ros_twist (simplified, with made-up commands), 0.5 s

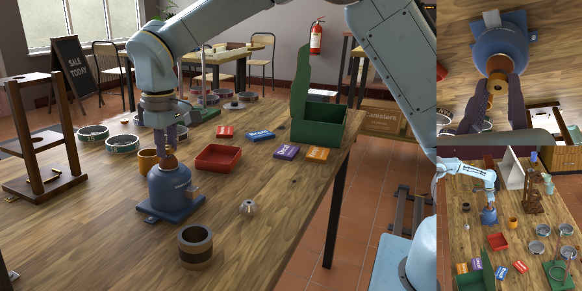R 590 120 137, 0 1 -100, -3 100 1, 26. Camera 181 581 401, 48 -79 -39, -86 -51 -1

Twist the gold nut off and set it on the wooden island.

twist: {linear: {x: -0.022, y: -0.015, z: 0.000}, angular: {x: 0.00, y: -0.03, z: 2.07}}
gripper: {position: 0.017}
